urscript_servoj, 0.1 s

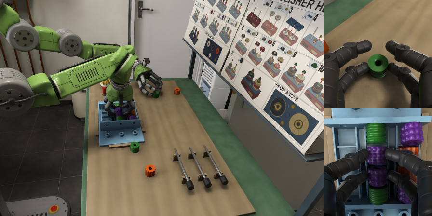R joints -22 -13 87 28 57 -115 62, 492 52 64, 0 34 -94, 100 0 0, 20, tips 18 -19 145, 18 17 145, -18 21 146, -18 -22 146. L joints 25 29 33 18 95 -97 22, 683 229 47, 45 -78 -44, -87 -50 0, 18, tips 18 18 146, 18 -17 145, -18 -21 146, -18 22 146. Torso joints 722. Base. Camera 424 -713 582, 25 80 -54, 97 -24 9
servoj([-0.3776, -0.2279, 1.5168, 0.4937, 0.9911, -2.0103, 1.0904]) # right
rq_move(214) # right
set_thumb([0.018, -0.019, 0.145]) # right
set_index([0.018, 0.017, 0.145]) # right
set_middle([-0.018, 0.021, 0.146]) # right
set_ring([-0.018, -0.022, 0.146]) # right
servoj([0.4331, 0.4996, 0.5693, 0.3120, 1.6531, -1.6919, 0.3788]) # left
rq_move(218) # left
set_thumb([0.018, 0.018, 0.146]) # left
set_index([0.018, -0.017, 0.145]) # left
set_middle([-0.018, -0.021, 0.146]) # left
set_ring([-0.018, 0.022, 0.146]) # left
set_torso([0.722])
set_base([0.000, 0.000, 0.0000])

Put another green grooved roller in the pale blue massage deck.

servoj([-0.3765, -0.2280, 1.5166, 0.4934, 0.9925, -2.0105, 1.0893]) # right
rq_move(193) # right
set_thumb([0.018, -0.025, 0.146]) # right
set_index([0.018, 0.024, 0.146]) # right
set_middle([-0.018, 0.025, 0.146]) # right
set_ring([-0.018, -0.025, 0.146]) # right
servoj([0.3776, 0.4365, 0.7117, 0.3441, 1.4569, -1.6885, 0.5315]) # left
rq_move(228) # left
set_thumb([0.018, 0.016, 0.145]) # left
set_index([0.018, -0.014, 0.144]) # left
set_middle([-0.018, -0.013, 0.144]) # left
set_ring([-0.018, 0.014, 0.144]) # left
set_base([0.000, 0.000, 0.0001])
